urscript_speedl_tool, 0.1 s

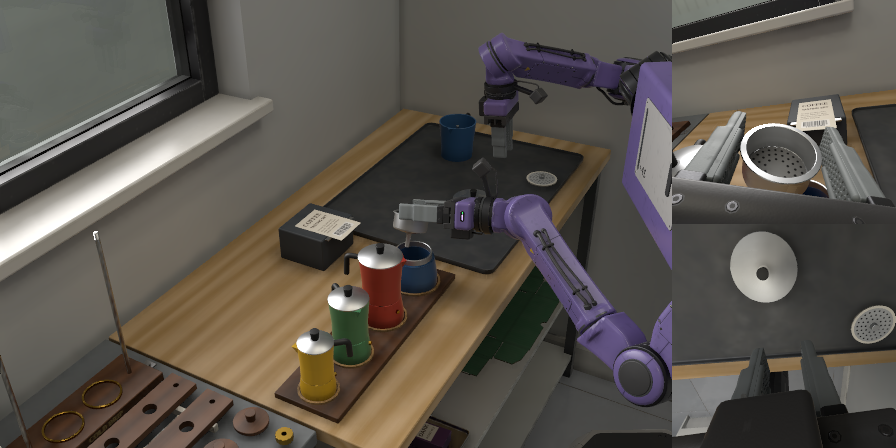R 330 796 1584, 8 99 -6, 46 2 89, 32. L 107 764 1283, -92 10 38, 39 39 84, 69. Camera 940, -2 52 85, 100 5 0

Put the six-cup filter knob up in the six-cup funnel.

speedl(in_tool([-0.084, 0.214, 0.149, 0.00, -0.06, -0.12]), a=5) # right
rq_move(168) # right
speedl(in_tool([-0.019, 0.002, 0.002, -0.02, -0.07, -0.99]), a=5) # left
rq_move(94) # left
